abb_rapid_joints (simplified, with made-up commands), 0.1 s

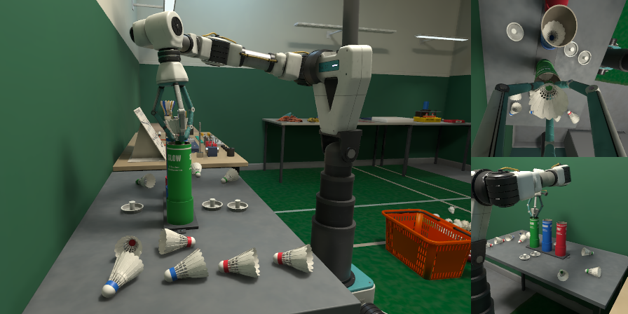R joints 103 8 -98 59 -73 91 73, 598 82 257, -10 5 -99, -91 39 11, 24, tips 0 -20 199, 15 9 199, -15 9 199. Torso joints 316. Base. Camera 699 935 374, -29 -94 -20, -96 29 2
MoveAbsJ [102.6,8.1,-97.7,58.7,-73.1,90.9,73.2], v10, fine, tool0;
g_MoveTo 24.1;
Set_thumb [0.0,-20.1,198.5];
Set_index [15.3,9.4,198.6];
Set_middle [-14.6,9.1,198.7];
Set_torso [316.0];
Set_base [0.0,0.0,0.0];

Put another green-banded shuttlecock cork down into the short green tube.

MoveAbsJ [104.3,9.0,-98.9,64.6,-77.0,87.7,77.7], v300, fine, tool0;
g_MoveTo 26.5;
Set_thumb [0.0,-22.1,198.5];
Set_index [17.3,10.4,198.6];
Set_middle [-15.6,10.1,198.7];
Set_base [0.0,-0.2,0.0];
